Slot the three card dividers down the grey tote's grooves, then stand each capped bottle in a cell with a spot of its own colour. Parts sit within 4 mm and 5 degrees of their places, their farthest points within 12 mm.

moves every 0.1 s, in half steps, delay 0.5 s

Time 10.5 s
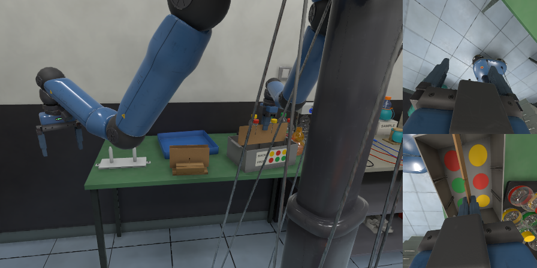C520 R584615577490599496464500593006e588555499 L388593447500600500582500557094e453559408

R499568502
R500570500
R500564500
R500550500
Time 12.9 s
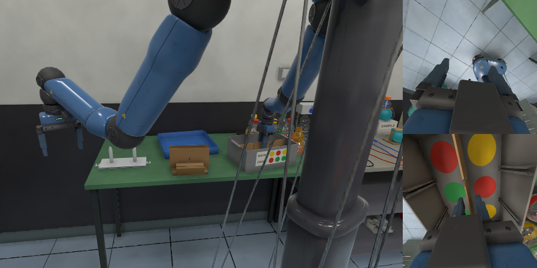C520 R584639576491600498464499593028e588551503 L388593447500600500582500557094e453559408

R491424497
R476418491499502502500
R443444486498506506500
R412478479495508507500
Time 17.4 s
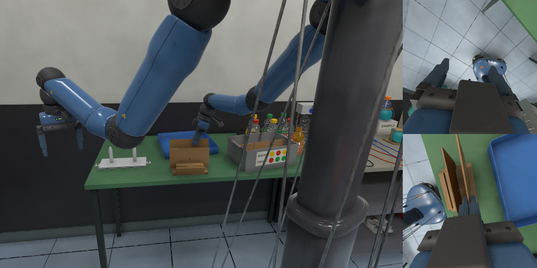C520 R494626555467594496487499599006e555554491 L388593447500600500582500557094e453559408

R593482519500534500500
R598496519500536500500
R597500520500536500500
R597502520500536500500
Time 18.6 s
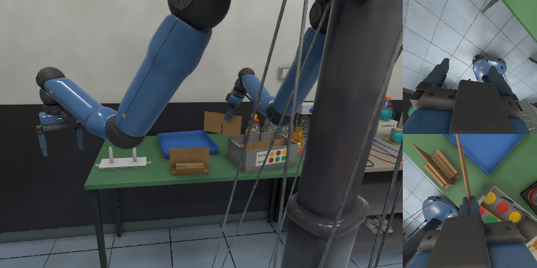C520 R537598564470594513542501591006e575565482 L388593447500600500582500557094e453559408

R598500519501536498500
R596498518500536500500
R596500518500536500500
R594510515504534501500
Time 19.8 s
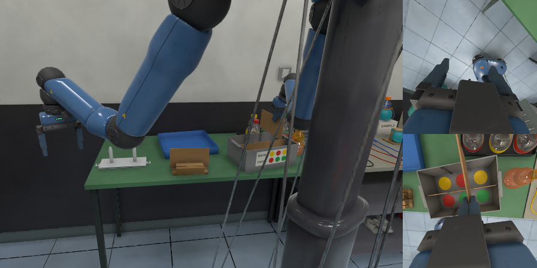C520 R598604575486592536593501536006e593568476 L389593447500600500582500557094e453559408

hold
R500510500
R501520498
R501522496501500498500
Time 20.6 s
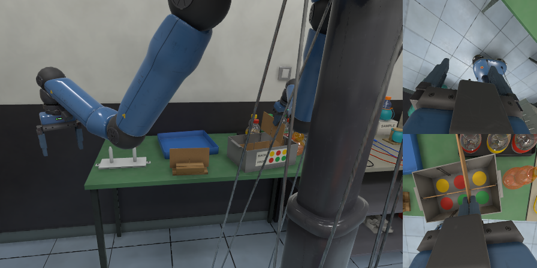C520 R599607574485591539594500535006e593569475 L388593447500600500582500557094e453559408

R498514506492500497500
R499508504494500498500
hold
hold
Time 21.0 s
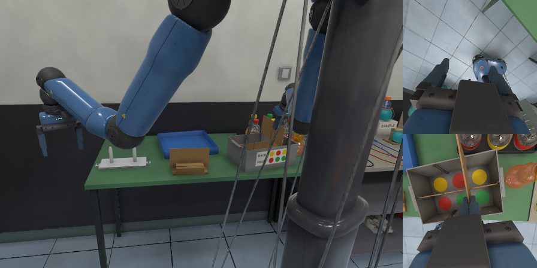C520 R599611574486591538594500535006e593569474 L388593447500600500582500557094e453559408

R502516501498500499500
R501538503496500499500
R499556502
R499566502
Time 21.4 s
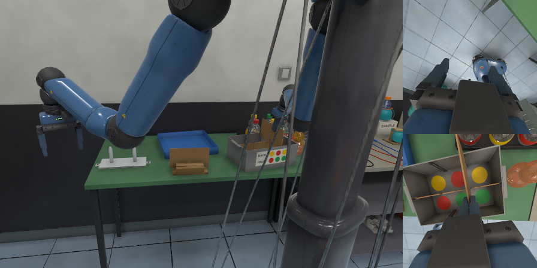C520 R598615575488594533594500535006e592568477 L388593447500600500582500557094e453559408

R500568500
R500564500
R501550498
R501534498
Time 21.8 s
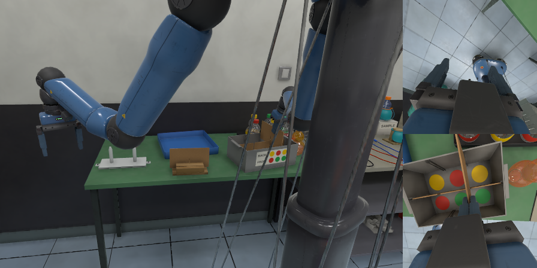C520 R598619575488594532594500535006e592568478 L388593447500600500582500557094e453559408

R500520500
R500510500500500500522
hold
hold
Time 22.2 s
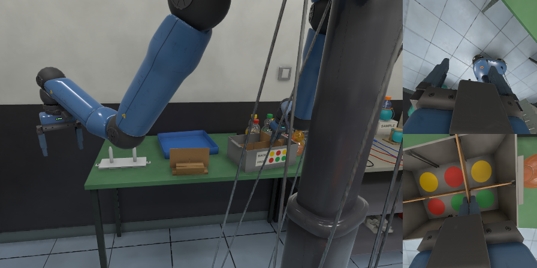C520 R598634575488594531594500535006e593567479 L388593447500600500582500557094e453559408

hold
hold
hold
hold
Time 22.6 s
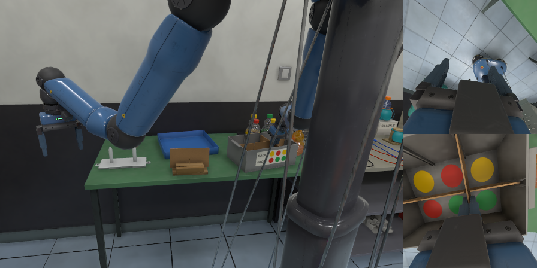C520 R598638575489594532594500535006e593567480 L388593447500600500582500557094e453559408

hold
R501470498
R498442499
R488424498500494500500
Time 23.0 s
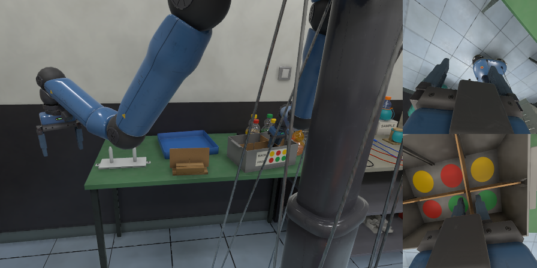C520 R598639575488594531594500535028e593567479 L388593447500600500582500557094e453559408

R473420492498488499500
R444446484499480497500
R417480476498470495500
R405498474497464497500
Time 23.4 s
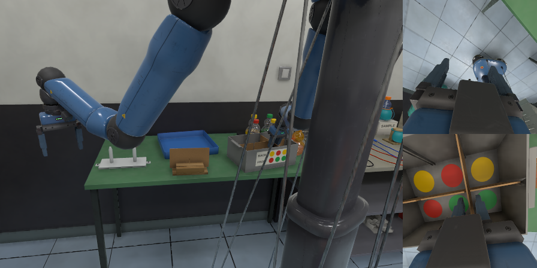C520 R598634575488594532594500535028e592568478 L388593447500600500582500557094e453559408

R405502474497464497500
R406502472497464497500
R406500472497464497500
R408500473497464497500
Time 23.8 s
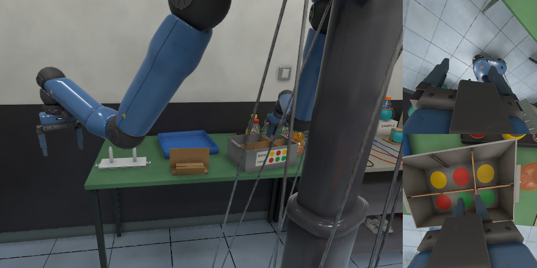C520 R592621573487594530590499543028e591568476 L388593447500600500582500557094e453559408

R408502473497464497500
R408502473497466497500
R408500473497466497500
R408500473497464497500
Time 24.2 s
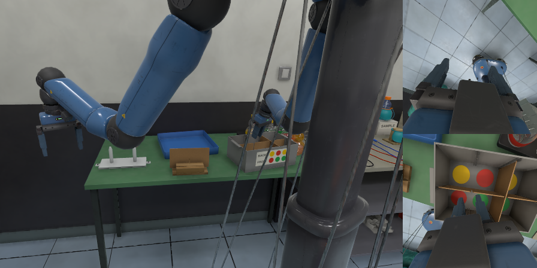C520 R571621567483596524575497566028e585570474 L388593447500600500582500557094e453559408

R409500475497464497500
R410500473497464497500
R410498473499466497500
R408500471499466497500
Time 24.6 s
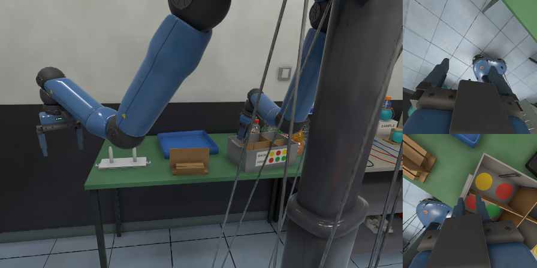C520 R550622561480597517554497584028e579569474 L388593447500600500582500557094e453559408

R410500473497464497500
R410500473497464497500
R413500475497468497500
R431500479496474499500
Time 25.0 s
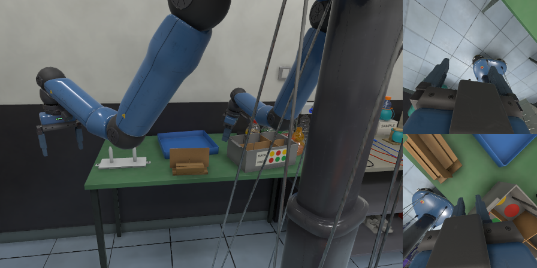C520 R530622555480598509529497596028e572567476 L388593447500600500582500557094e453559408

R454498485498482499500
R477498492500490500500
hold
hold
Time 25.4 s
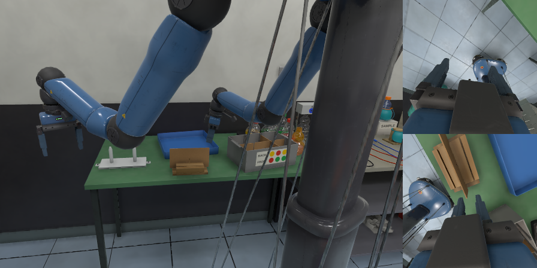C520 R509622549481598502502498600028e563563480 L388593447500600500582500557094e453559408

hold
hold
hold
R490514498
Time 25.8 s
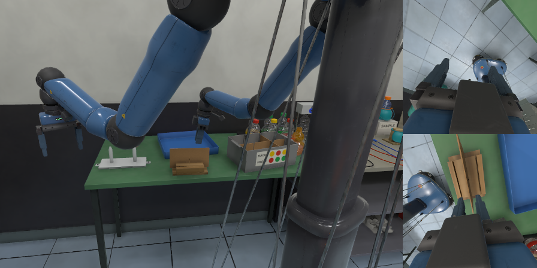C520 R498622546483599498487500599028e556559483 L388593447500600500582500557094e453559408

R480530497
R482546496
R490554498
R494548498
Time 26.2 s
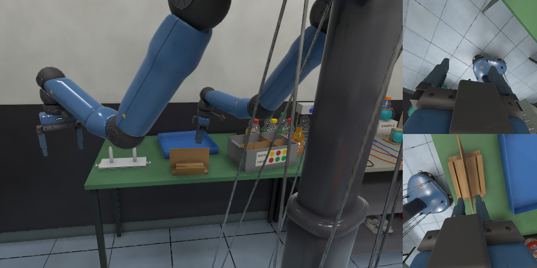C520 R498622546483598498487500599028e556559483 L388593447500600500582500557094e453559408

R498534499500500500472
R500518500
R502508501
R501504498
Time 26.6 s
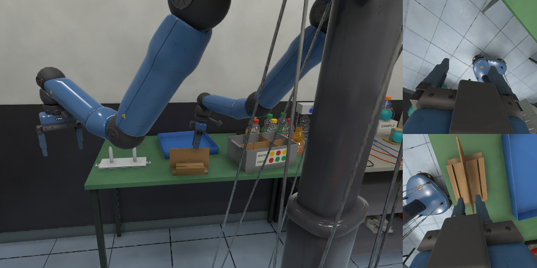C520 R495630545483598498487500599028e554558484 L388593447500600500582500557094e453559408

hold
hold
hold
R502472501
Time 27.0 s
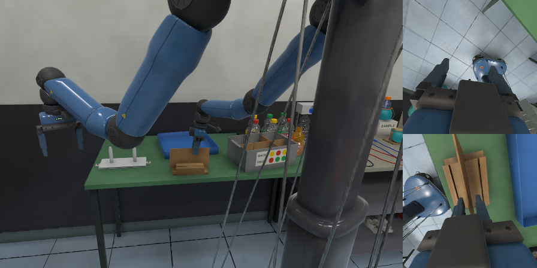C520 R494637545483598498487500599027e552556487 L388593447500600500582500557094e453559408

R502442501
R501420498
R501402498
R503396499
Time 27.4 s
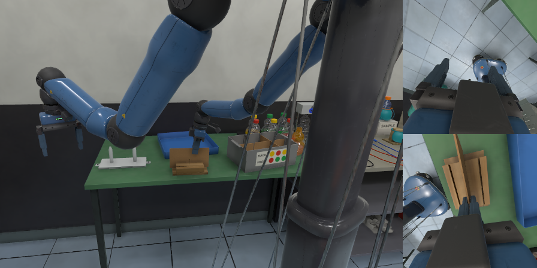C520 R494637545483598498487500599006e552556487 L388593447500600500582500557094e453559408

R506398502500502500500
R523408508500512500500
R545424512498522499500
R562456516498528499500
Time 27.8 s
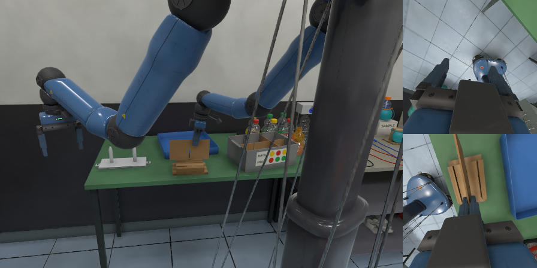C520 R495623545483598498487500599006e554558484 L388593447500600500582500557094e453559408

R572484520498534499500
R575498521500536500500
R574500518500536500500
R574500518500536500500
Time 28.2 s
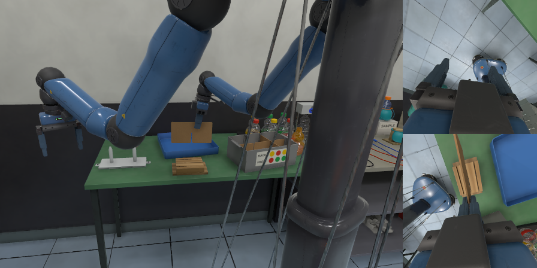C520 R500600547482598500496500600006e556559484 L388593447500600500582500557094e453559408

R573500520501534498500
R572500520501534498500
R572500518500536500500
R574500519500536500500
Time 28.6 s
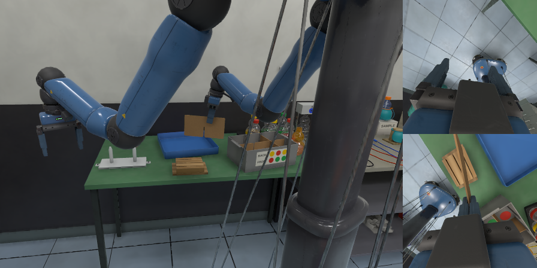C520 R514598550482598503519500598006e562562483 L388593447500600500582500557094e453559408

R574500519500536500500
R573500520500536500500
R574500518500534500500
R574498518501534498500
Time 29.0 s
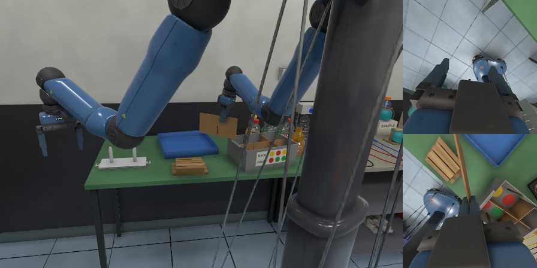C520 R530598555484598508545500589006e569565481 L388593447500600500582500557094e453559408

R574500518501536498500
R574500518500536500500
R574500519500534500500
R572508518502534501500
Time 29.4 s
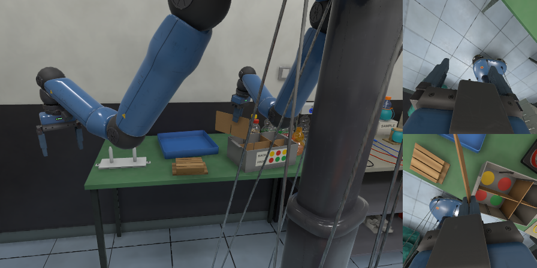C520 R546598559487598512568500574006e575566480 L388593447500600500582500557094e453559408

R567520514506530502500
R545534506509520503500
R520540499511510504500
R505526498
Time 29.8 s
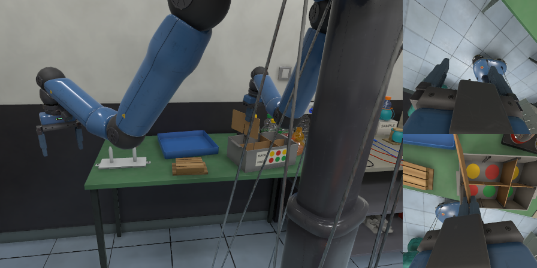C520 R563598563490598515585500553006e580567480 L388593447500600500582500557094e453559408

R501506498
hold
hold
R500510500502500501500
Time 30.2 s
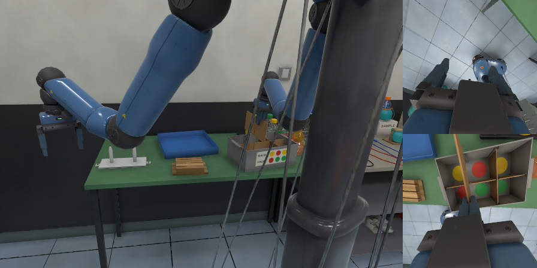C520 R575604566491597521593500536006e584568477 L388593447500600500582500557094e453559408

R501520498503500499500
R501522496
R501518496
R501518498498500499500
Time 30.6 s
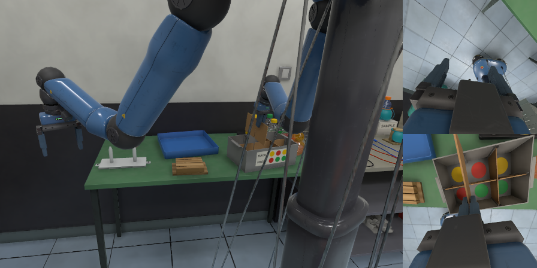C520 R575606565491597523594500535006e585569474 L388593447500600500582500557094e453559408

R499518502494500498500
R498516506492500497500
R498514506492500497500
R499508502
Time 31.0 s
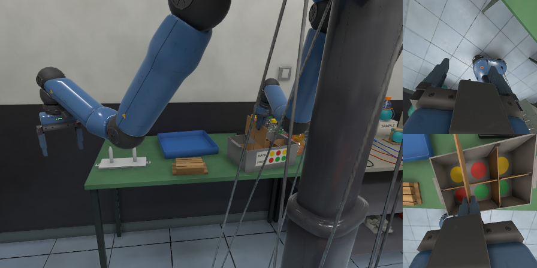C520 R575610565492597524594499535006e585570473 L388593447500600500582500557094e453559408

R500500500498498499500
hold
R500498500500500500500
R500504500
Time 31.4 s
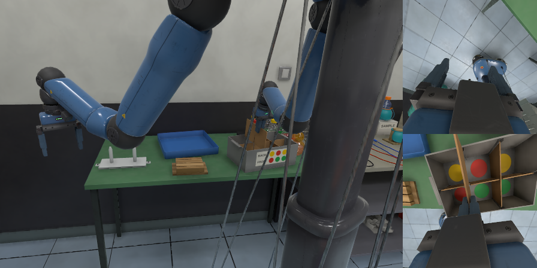C520 R575614565493598520594499535006e584569474 L388593447500600500582500557094e453559408

R499518502498500499500
R499536502496500499500
R499554502
R500566500
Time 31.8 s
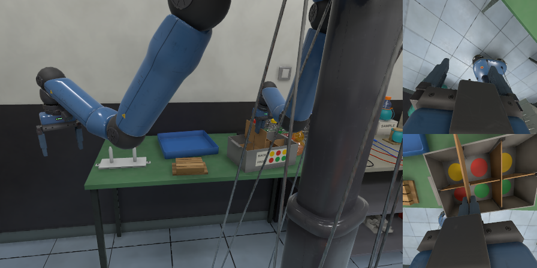C520 R575615566494598519593499536006e584569476 L388593447500600500582500557094e453559408

R501568498
R501564498
R500550500
R500534500
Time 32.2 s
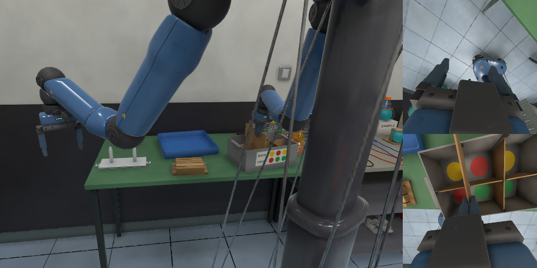C520 R575620566494598517593499536006e584568477 L388593447500600500582500557094e453559408

R500520500
R502510501500500500522
hold
hold
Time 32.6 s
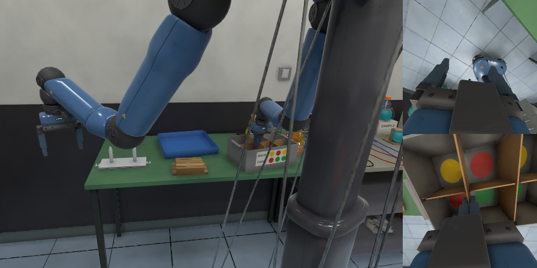C520 R575635566494598517593499536006e584568477 L388593447500600500582500557094e453559408

hold
hold
R500500500
hold
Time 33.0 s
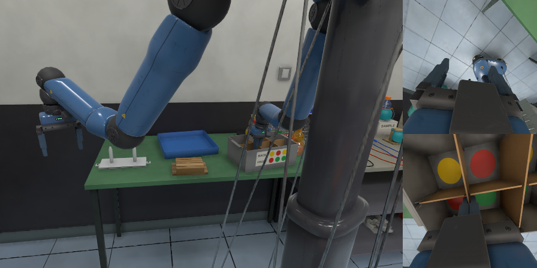C520 R575639566494598516593499536006e584568478 L388593447500600500582500557094e453559408

hold
hold
R500474500 L510504489504508501500
R500444500 L522508480508516503500
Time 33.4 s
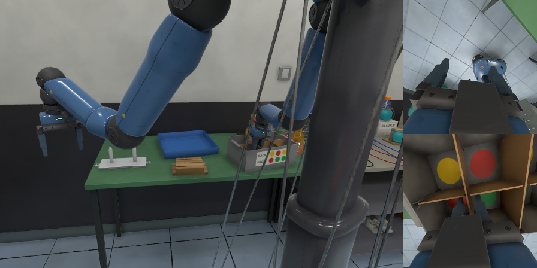C520 R575639566494598517593499536028e584568478 L388593447500600500582500557094e454559408

R500420500 L532514471511522504500
R501404498500500500532 L537516462513528505500
R505400493498496499500 L542518460516530504500
R511408487498490499500 L542518462516530504500
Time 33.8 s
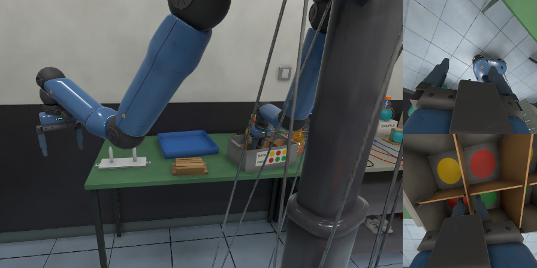C520 R575639566494598517593499536028e584568478 L389593447500600500582500557094e453559408

R520434480498478499500 L542520462515530505500
R529462472498468499500 L542520462515530505500
R533476467496466501500 L541518464513530505500
R533480467496468499500 L540516466513528505500
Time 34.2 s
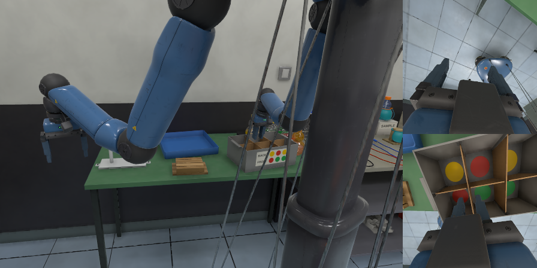C520 R575620566494598517593499536028e584568476 L396596440498600510592498540094e462565400

R526484475498474499500 L532512471512522502500
R517490483498482499500 L522510480508516501500
R507494492498490499500 L510506491
L501502498500502500500
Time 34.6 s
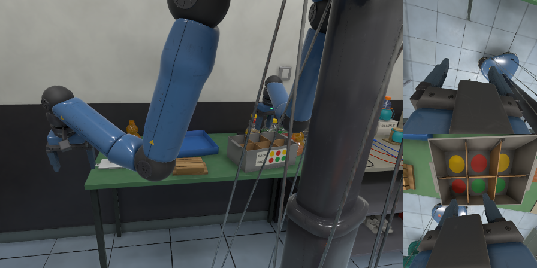C520 R581606560491599514583500555060e586569475 L406601431498597523599499515094e477572389

hold
R500502500
hold
hold
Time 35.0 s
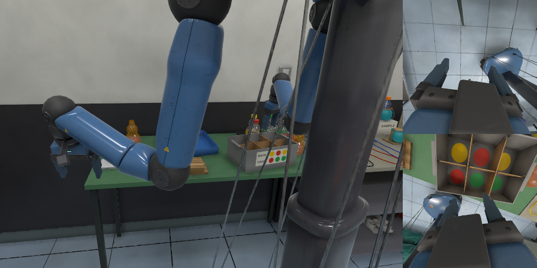C520 R585604556490599511574500567060e588570473 L411603426499595530600500502094e483574385

hold
R503500499 L501498498
hold
hold
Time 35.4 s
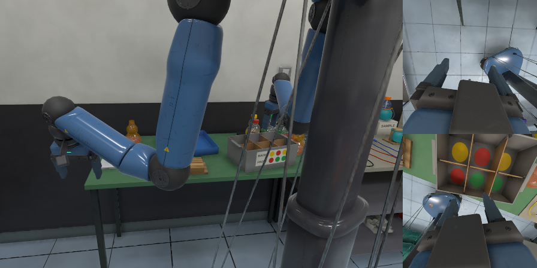C520 R585604556490599511574500567060e588570473 L411603426499596530600500502094e483574385

hold
B501499499
B505495495
L500500500 B510489489
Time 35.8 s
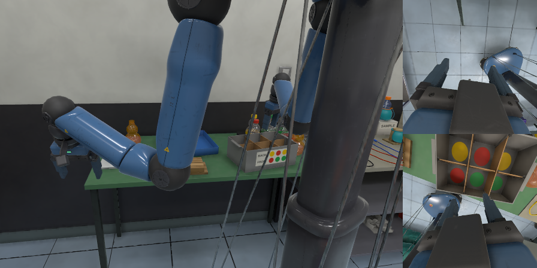C520 R585604556490599511574500567060e588570473 L411603426499596530600500502094e483574385

R501502504 B514482483
B519476478
B523470473
B526466468
B529462465
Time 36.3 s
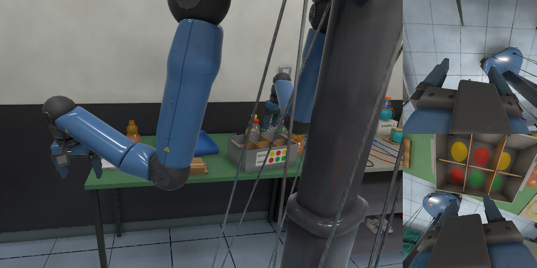C520 R586604556490599511574500567060e589570474 L412603427500595530600500501094e483574387

B531459462
B533457459
B534455457
B535453456
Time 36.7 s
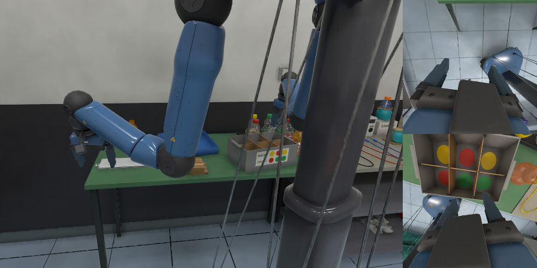C520 R600604566491599512579500562060e597570484 L418603449502595530600500495094e487574404

B535453456
B535454457
B534455458
B532458460
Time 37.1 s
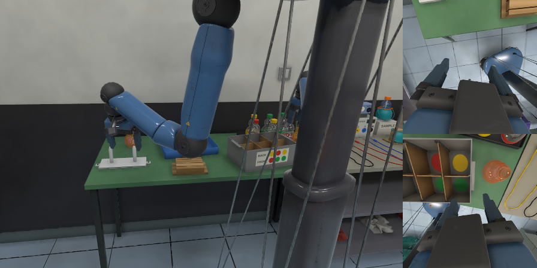C520 R631604583492599513586500551060e620570503 L435603491506595529598500481094e499574441

B529461463
B527465467
B524470471
B520475476
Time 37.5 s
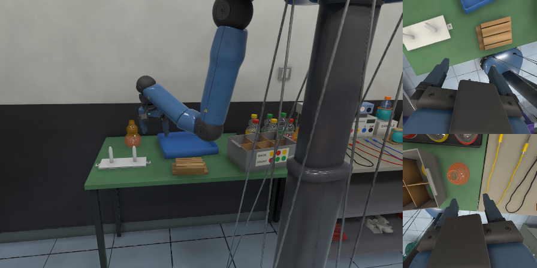C520 R661604594494599514592500540060e637570515 L455603527509596528595500470094e510574465

B516480481
B512485486
B507492491
hold
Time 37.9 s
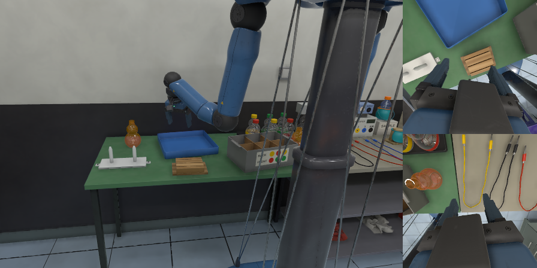C520 R694604602495599514596500528060e662570527 L481603561512596527591500458094e529574495

hold
hold
hold
hold
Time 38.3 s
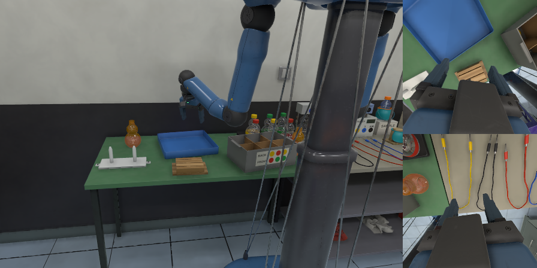C520 R707604604496599514597500523060e669570530 L492603574514596526589500454094e535574503

hold
R477504508500498500500
R447502511502496502500
R421502515504494501500
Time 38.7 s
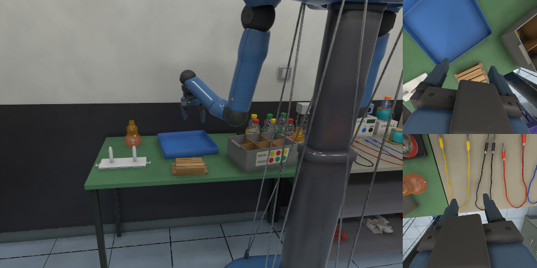C520 R707604603497599515597500523060e670570530 L493603575514596526588500453094e536574504

R406502519504494501500
R398506521504494501500
R400506522505492503500
R403506524505492503500
